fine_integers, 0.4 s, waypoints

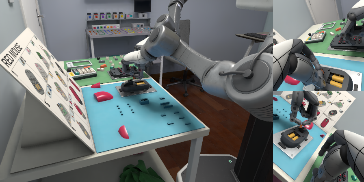R 475 -173 59, 11 13 -99, 85 50 16, 20, tips 16 26 122, 17 76 123, 7 47 80, -11 43 71. L 514 -32 63, 4 -30 -95, -89 43 -17, 0, tips 18 -41 122, 20 -59 124, 7 -47 77, -11 -43 69. Base. Camera 494 720 363, 1 -90 -44, -100 -1 0
47479,-17331,5856,15296,26947,2585,1976,1558,2551,12203,1723,7624,12348,691,4670,8043,-1070,4336,7144,51411,-3153,6331,15608,-25480,4175,0,1815,-4129,12208,1953,-5879,12382,690,-4721,7727,-1061,-4343,6897,0,0,0

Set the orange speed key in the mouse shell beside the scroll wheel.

47477,-17343,5846,15293,26947,2581,1997,1514,2537,12198,1722,7641,12354,611,4673,8064,-1070,4332,7080,52676,-3263,6293,9365,-28865,3372,0,1764,-4185,12226,1961,-5810,12371,678,-4705,7769,-1063,-4344,6888,-3,6,-1
